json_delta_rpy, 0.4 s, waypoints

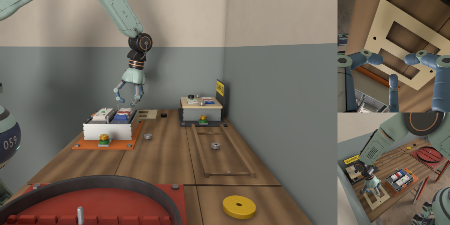R 389 318 50, -20 1 -98, 97 -12 -20, 42, tips 0 -29 132, 25 15 133, -25 14 132. Base. Camera 464 -718 271, 8 97 -24, 100 -8 0

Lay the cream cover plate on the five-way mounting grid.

{"arm": {"position": {"x": -0.5, "y": 7.2, "z": -50.6}, "rotation": {"roll": 0.8, "pitch": 0.1, "yaw": 1.8}, "thumb": {"thumb_x": 0.0, "thumb_y": 0.3, "thumb_z": 0.6}, "index": {"index_x": 0.2, "index_y": 0.2, "index_z": 0.1}, "middle": {"middle_x": -0.5, "middle_y": 0.3, "middle_z": 0.5}}, "base": {"forward": 0.0, "left": 0.1, "turn_left": 0.0}}
